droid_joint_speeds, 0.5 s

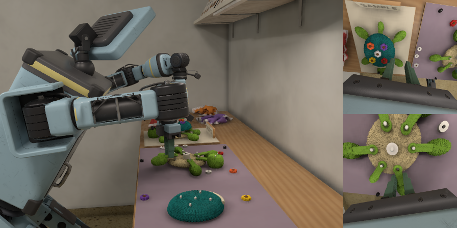R joints 129 9 -97 103 -85 82 73, 424 32 63, 1 0 -100, 35 -94 0, 18. L joints 137 62 -88 98 100 -104 -150, 507 373 192, -1 -1 -100, -13 -99 1, 28. Torso joints 323. Base. Camera 352 -1102 440, 7 98 -19, 100 -8 -3

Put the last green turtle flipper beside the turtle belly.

[-0.05, 0.00, -0.04, -0.01, -0.06, -0.04, 0.00, 1.00, 0.00, 0.00, 0.00, 0.00, 0.00, 0.00, 0.00, 0.75, 0.000, 0.000, 0.000, 0.000]
